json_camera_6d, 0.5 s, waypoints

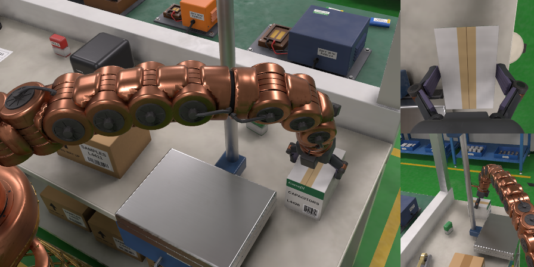R 272 77 1050, 23 48 85, 85 32 -42, 96. Camera 919, -8 -70 -71
{"arm": {"position": [0.272, 0.077, 1.050], "rotation": [0.474, -0.817, 0.329, 0.849, 0.325, -0.417], "gripper": 0.096}}

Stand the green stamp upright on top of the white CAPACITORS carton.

{"arm": {"position": [0.211, 0.058, 1.011], "rotation": [0.512, -0.796, 0.322, 0.826, 0.354, -0.440], "gripper": 0.096}}
